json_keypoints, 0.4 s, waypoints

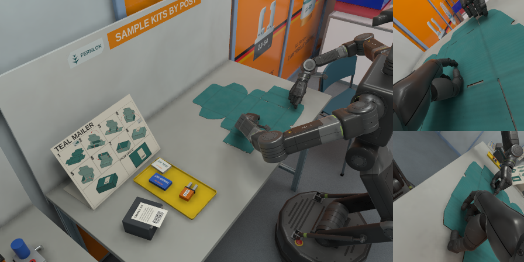R 360 -182 -1, -1 10 -99, -10 99 10, 31, tips 16 15 107, 16 78 107, 6 43 74, -10 40 66, -22 39 59. L 477 105 -14, 7 -28 -96, -25 92 -28, 0, tips 32 -77 95, 29 -117 118, 6 -41 64, -10 -37 59, -22 -38 54. Base. Camera -65 1311 1125, 45 -60 -66, -81 -58 -2
{"right": {"points": [361.4, -194.7, 118.8, 362.9, -207.4, -3.2, 357.8, -157.4, 2.0], "thumb": [16.4, 15.2, 107.0], "index": [15.9, 78.2, 107.0], "middle": [6.0, 43.4, 73.9], "ring": [-10.2, 39.9, 65.9], "little": [-21.7, 38.6, 59.4]}, "left": {"points": [467.7, 137.8, 101.3, 474.0, 114.1, -16.6, 479.1, 95.6, -10.9], "thumb": [32.2, -76.8, 95.4], "index": [29.0, -116.5, 118.3], "middle": [5.7, -40.5, 64.3], "ring": [-9.6, -37.4, 58.6], "little": [-21.9, -37.8, 54.5]}, "base": [0.0, 0.0, 0.000]}

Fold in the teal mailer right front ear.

{"right": {"points": [362.6, -180.5, 126.5, 362.7, -186.4, 5.1, 358.8, -148.2, 9.4], "thumb": [15.7, 16.4, 106.6], "index": [15.8, 78.6, 107.3], "middle": [6.0, 43.4, 74.2], "ring": [-10.4, 39.8, 66.6], "little": [-21.4, 38.6, 59.2]}, "left": {"points": [467.2, 130.9, 81.7, 471.1, 116.1, -37.7, 476.3, 97.2, -33.5], "thumb": [32.2, -76.5, 96.6], "index": [25.0, -82.2, 127.0], "ring": [-9.8, -37.4, 59.3], "little": [-21.7, -37.9, 54.4]}, "base": [0.0, -0.1, 0.000]}
